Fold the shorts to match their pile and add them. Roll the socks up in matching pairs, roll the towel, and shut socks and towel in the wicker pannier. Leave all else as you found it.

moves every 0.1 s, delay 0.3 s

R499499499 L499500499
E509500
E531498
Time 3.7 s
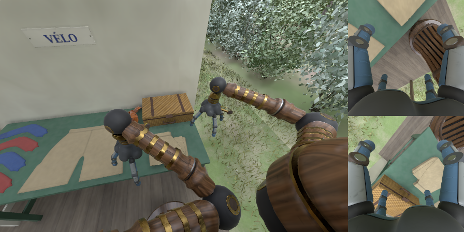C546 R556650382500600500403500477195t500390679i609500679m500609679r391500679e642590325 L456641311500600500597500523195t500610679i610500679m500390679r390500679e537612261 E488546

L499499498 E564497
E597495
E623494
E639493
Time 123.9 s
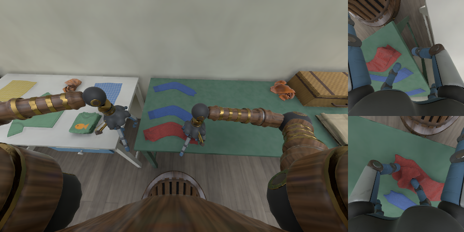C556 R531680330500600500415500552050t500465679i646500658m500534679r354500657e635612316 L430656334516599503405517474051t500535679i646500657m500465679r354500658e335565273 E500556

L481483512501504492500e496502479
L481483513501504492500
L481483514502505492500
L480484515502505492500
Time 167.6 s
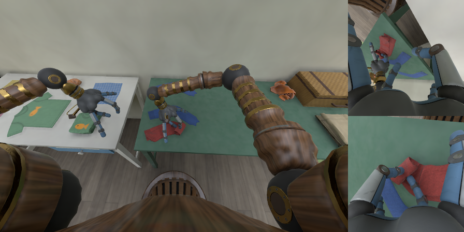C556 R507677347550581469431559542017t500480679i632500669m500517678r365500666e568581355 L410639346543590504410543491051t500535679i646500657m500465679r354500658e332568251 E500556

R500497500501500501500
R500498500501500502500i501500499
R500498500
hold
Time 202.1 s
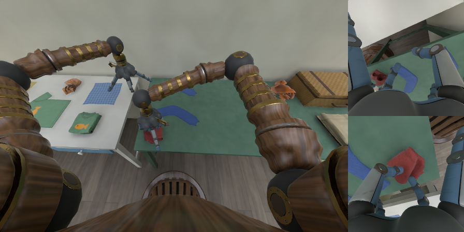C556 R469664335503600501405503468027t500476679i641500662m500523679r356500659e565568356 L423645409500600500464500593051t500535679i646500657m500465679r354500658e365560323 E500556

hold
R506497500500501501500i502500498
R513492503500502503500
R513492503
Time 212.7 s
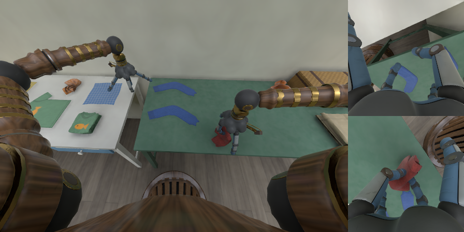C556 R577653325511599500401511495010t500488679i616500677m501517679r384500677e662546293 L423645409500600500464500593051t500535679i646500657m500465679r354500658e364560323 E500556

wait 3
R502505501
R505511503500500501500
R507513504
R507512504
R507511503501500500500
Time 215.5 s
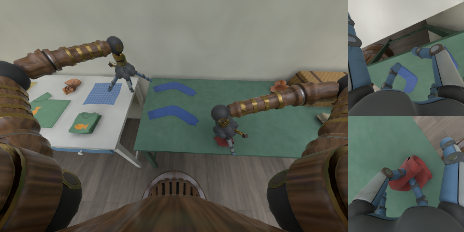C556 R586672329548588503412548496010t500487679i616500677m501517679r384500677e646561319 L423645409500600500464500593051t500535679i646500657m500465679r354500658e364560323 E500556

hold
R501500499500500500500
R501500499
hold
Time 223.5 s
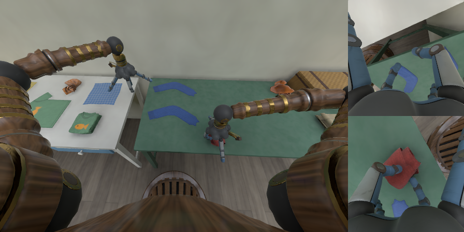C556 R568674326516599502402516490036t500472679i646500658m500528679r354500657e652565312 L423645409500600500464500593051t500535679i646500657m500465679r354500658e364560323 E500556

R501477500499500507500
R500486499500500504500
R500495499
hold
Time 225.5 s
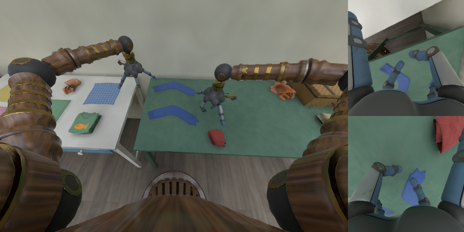C556 R559658374500600498411499455036t500472679i646500658m500528679r354500657e644554320 L432650423500600500464500593028t500525677i640500663m500478677r357500660e377564333 E500556

R488502542501489500500e471511525 L516510514i502500498
R487505542501489500500e470512524 L517512515i504500496
R486509542502489500500e468517524 L519515515
R484513542502488500500 L520516516
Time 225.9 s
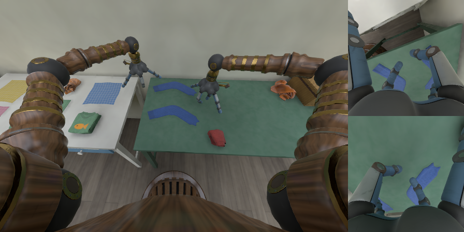C556 R554658394500600498419499441036t500472679i646500658m500528679r354500657e634557330 L438654430500600500464500593035t500528679i643500660m500473679r354500658e386567339 E500556

R484516541501488500500e461519523 L522519515i503500497
R483518540501489500500e458520523 L523520515
R482519540502489500500e454522522 L524520516
R481521540502488500500e452526519 L525523515i503500497
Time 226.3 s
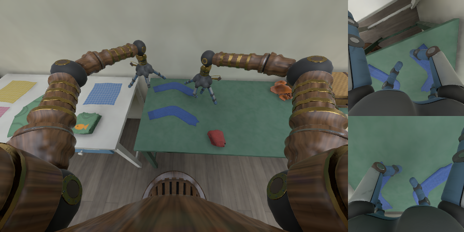C556 R547664412500600498431498428036t500472679i646500658m500528679r354500657e620564340 L446663437500600499464501593036t500528679i643500660m500473679r354500657e397572344 E500556

R482519537502489500500e450522517 L524519515
R489514521502494500500 L515514508
R496503506 L505502502i503500497
hold
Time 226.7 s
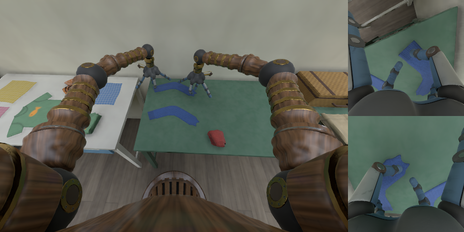C556 R539672430499600498445498417036t500472679i646500658m500528679r354500657e601571348 L457671445500600499464501593036t500528679i642500661m500473679r354500657e414578349 E500556

Li503500497
Li503500497
Li503500497
R501503501 L500503499i506500494
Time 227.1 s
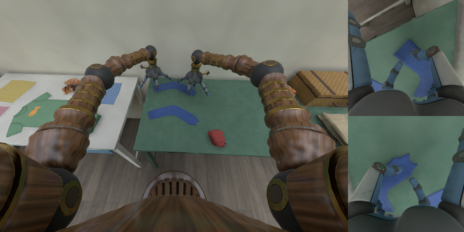C556 R537674433499600499448499415036t500472679i646500658m500528679r354500657e594574350 L459673446500600500464500593036t500528679i641500662m500473679r354500657e421580350 E500556

R501507503 L499508500i507500494
R501511504501500499500 L499512500
R501513504 L499514500i503500497
R501510502 L499510500i503500497
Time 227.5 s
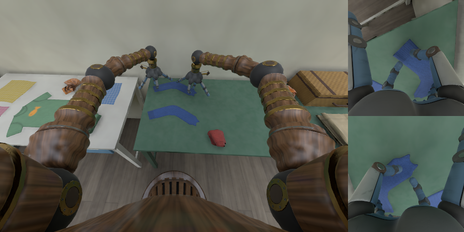C556 R537675434499600500447499415036t500472679i646500658m500528679r354500657e594575350 L459674446500600500464500593036t500528679i639500663m500473679r354500657e421581350 E500556

L499504499
R501499499
Li505500496
hold
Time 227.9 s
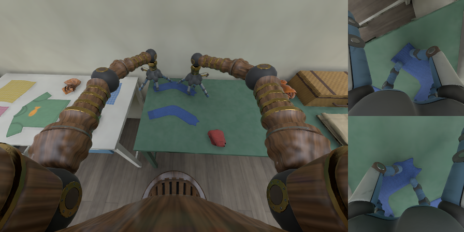C556 R537680436500600500447500415036t500472679i646500658m500528679r354500657e591578351 L459680447500600500464500593036t500528679i642500661m500473679r354500657e425584350 E500556

Li503500497
hold
R499498498 L499497497
hold
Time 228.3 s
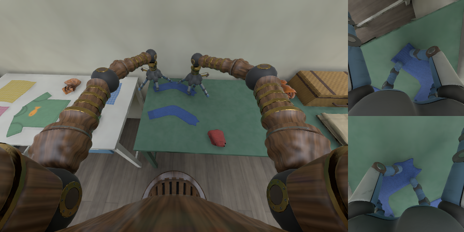C556 R538680436500600500447500415036t500472679i646500658m500528679r354500657e592579351 L459680447500600500464500593036t500528679i645500658m500473679r354500657e425584350 E500556

hold
L500499497500500499500
hold
L500499498
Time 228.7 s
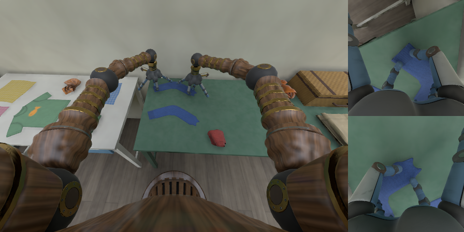C556 R537680436500600500447500415036t500472679i646500658m500528679r354500657e592578351 L459679447500600500464500593036t500528679i646500657m500473679r354500657e424584350 E500556

R500500499 L501500498
R500501499 L500501498
R500502498 L500502498
R500502498 L500502498
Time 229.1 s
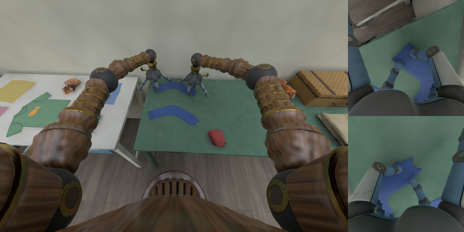C556 R537680436500600500447500415036t500472679i646500658m500528679r354500657e592578351 L459680447501600500464500593036t500528679i646500657m500473679r354500657e424584350 E500556

R500502499 L500502498
R500502499 L499502498
R500503499
R500504499
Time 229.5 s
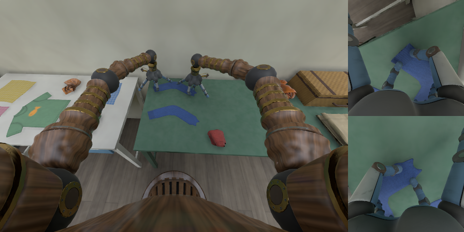C556 R537681436500600500447500415036t500472679i646500658m500528679r354500657e591579351 L459681447501600500464500593035t500528679i646500657m500473679r354500657e425585350 E500556

L500502498
R499503498t500498501
Rm499500501
Lm500498501
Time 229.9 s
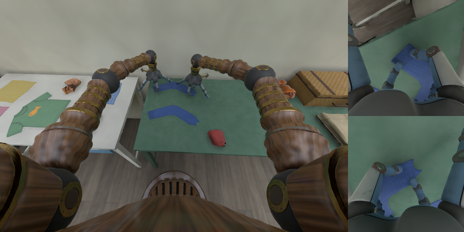C556 R538681437500600501447501415034t500473678i646500658m500527678r354500657e591580351 L459681448501600500464500593035t500527679i646500657m500473679r354500657e425585351 E500556

Rt500498501
Rm499501501
Rt500501501m500498501 Lt500498501m500501501
Rt500504501m500496501 Lt500496500m500504500
Rm500496500 Lt500495500
Rt500505500m500495500 Lt500495500m500505500
R500503498t500505500m500495500 L500502497t500496500m500504500
Rt500505500 L500503497t500496500
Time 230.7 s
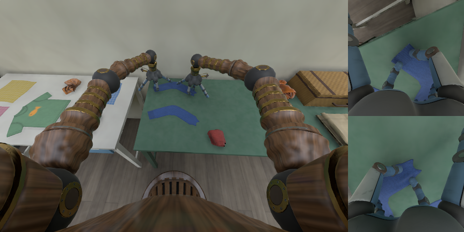C556 R537681437500600501447501415031t500475679i646500658m500525679r354500657e591580351 L459681448501600500464500593032t500525679i646500657m500474679r354500657e426585351 E500556

Rt500504500m500496500 Lt500496500m500504500
Rt500504500m500496500 L500502497t500496501m500503501
Rt500504501m500496501 Lt500497501m500503501
Rt500503501m500496501 Lt500496501m500503501
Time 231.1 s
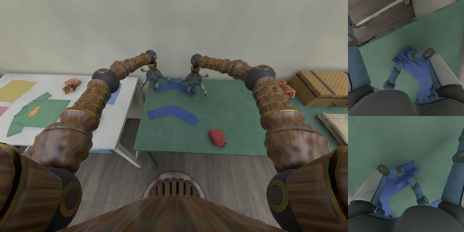C556 R538681437500600501447501415017t500482678i646500658m500518678r354500657e591580351 L459681448501600500464500593019t500519678i646500657m500480678r354500657e425585351 E500556

Rt500504501m500496501 Lt500495500m500504500
Rt500504500m500495500 Lt500495500m500504500
Rt500505500m500495500 Lt500495500m500504500
Rt500505500m500494501 Lt500495500m500504501
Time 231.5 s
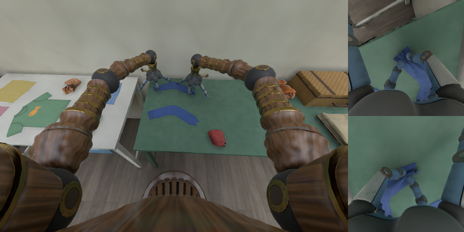C556 R538681437500600501447501415006t500488679i646500658m500513679r354500657e591580351 L459681448501600500464500593010t500514679i646500657m500484678r354500657e425585351 E500556

Rt500504498i499500501m500494497r501500501 Lm500504500
Rt500510495i494500505m500487493r504500503 L500503498t500497498m500503498
R500504499t500514492i493500506m500482489r508500507 L500503498t500492496i496500503m500509495r504500503
R500503498i492500506r508500506 Lt500488494i493500506m500514492r507500506
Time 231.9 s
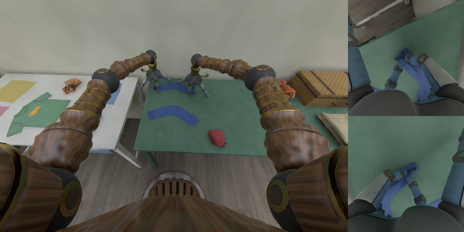C556 R537681437500600501447501415000t500490680i646500658m500510681r354500657e591580351 L459681448501600500464500593001t500508680i646500657m500488679r354500657e425585351 E500556

Ri492500506r508500506 Lt500488494i492500506m500516492r508500506
R500502498i492500506r508500506 L500502497t500488493i492500506m500516491r508500506
Ri492500505r508500505 Li492500506r508500506
Ri492500505r508500505 Li492500505r508500505
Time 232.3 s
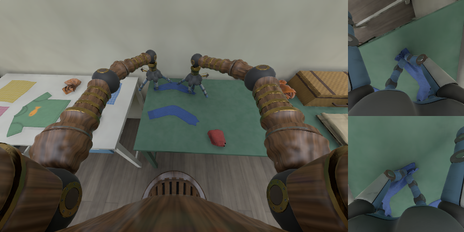C556 R537681437500600501447501415000t500491680i639500663m500510680r360500663e591580351 L459681448501600500464500593000t500507680i643500660m500488679r357500660e425585351 E500556

Ri492500505r508500505 L499501498i492500505r508500505
Ri492500505r508500505 Li492500505r508500505
Ri491500505r509500505 L500502497i492500505r508500505
Ri494500503r506500503 Li492500504r508500505
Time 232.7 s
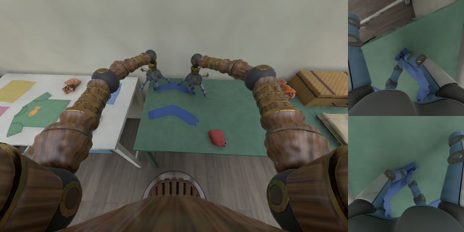C556 R538680437500600501447501415000t500491680i629500670m500510681r371500670e591580351 L459681448501600500464500593000t500507680i633500667m500488679r367500667e425585351 E500556

Ri496500502 Li492500504r509500504
Ri497500501r503500501 Li493500504r508500504
Ri497500501r503500501 L500503498i495500503
R500503498i497500501r503500501
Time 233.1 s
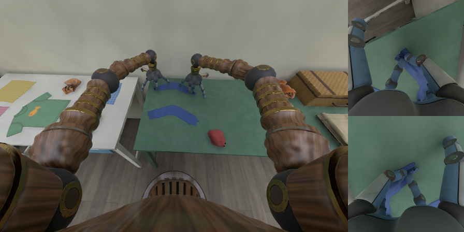C556 R537680437500600501447501415000t500491680i620500675m500510681r380500675e591580351 L459681448501600500464500593000t500508680i623500673m500488679r377500673e425585351 E500556

Li498500501
hold
R499502498 L500502497
hold
